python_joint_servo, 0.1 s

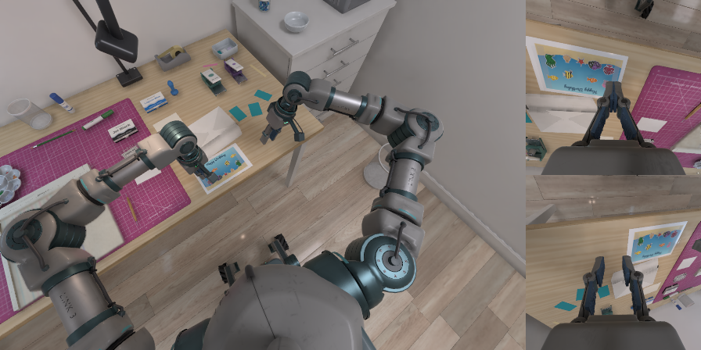R joints 101 59 -85 105 -78 78 -144, 522 -231 107, 6 34 -94, -17 93 32, 30. L joints 106 21 -94 96 95 -87 92, 507 28 80, -1 0 -100, -30 95 1, 0. Torso joints 203. Base. Camera 163 -28 737, 35 -18 -92, -45 -89 0
right.servo_j([1.763, 1.029, -1.486, 1.837, -1.359, 1.356, -2.511])
right.gripper.move(0.030)
left.servo_j([1.858, 0.363, -1.649, 1.671, 1.655, -1.521, 1.612])
left.gripper.move(0.000)
torso.move(0.203)
base.move(0.000, 0.000, 0.000)

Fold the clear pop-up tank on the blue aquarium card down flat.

right.servo_j([1.688, 1.082, -1.480, 1.917, -1.366, 1.208, -2.403])
left.servo_j([1.825, 0.224, -1.644, 1.502, 1.623, -1.508, 1.470])
